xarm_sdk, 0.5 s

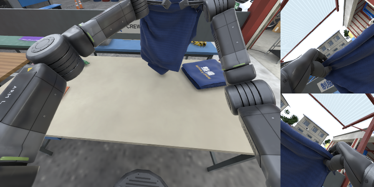R 788 -188 1258, 82 0 -57, 57 0 82, 1, tips 17 41 123, 22 59 126, 0 55 126, -12 50 122, -28 50 110. L 795 43 1258, 82 0 -57, -57 0 -82, 1, tips 17 -39 124, 22 -58 127, 1 -53 126, -12 -45 120, -28 -49 109. Base. Head 5 44. Camera 108 6 1355, 67 6 -74, 9 -100 -1
right.set_servo_cartesian([788.1, -188.0, 1258.0, 124.7, 0.0, 89.9])
right.set_gripper_position(12)
right.move_thumb(16.6, 40.7, 123.4)
right.move_index(21.6, 58.9, 126.4)
right.move_middle(0.3, 55.4, 126.3)
right.move_ring(-12.5, 49.7, 121.9)
right.move_little(-27.9, 49.8, 109.5)
left.set_servo_cartesian([794.6, 43.0, 1258.0, -124.6, 0.2, -89.9])
left.set_gripper_position(12)
left.move_thumb(17.4, -39.0, 123.7)
left.move_index(21.6, -57.7, 126.9)
left.move_middle(0.8, -53.0, 126.3)
left.move_ring(-11.6, -44.9, 119.7)
left.move_little(-27.6, -49.0, 108.7)
base.move(0.0, 0.0, 0.0)
head.move(4.9, 43.9)

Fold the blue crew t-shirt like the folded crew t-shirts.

right.set_servo_cartesian([788.1, -188.0, 1258.1, 124.6, 0.0, 89.8])
right.set_gripper_position(0)
right.move_thumb(22.2, 81.7, 97.8)
right.move_index(19.0, 31.8, 113.4)
right.move_middle(4.5, 40.6, 118.5)
right.move_ring(-13.0, 49.1, 122.0)
right.move_little(-27.8, 50.3, 109.5)
left.set_servo_cartesian([794.7, 43.0, 1258.1, -124.6, 0.2, -89.9])
left.set_gripper_position(0)
left.move_thumb(22.1, -81.6, 97.7)
left.move_index(18.5, -27.2, 111.7)
left.move_middle(5.1, -38.7, 118.6)
left.move_ring(-10.9, -43.5, 119.3)
left.move_little(-27.5, -49.0, 108.7)
base.move(-0.1, 0.2, 0.0)
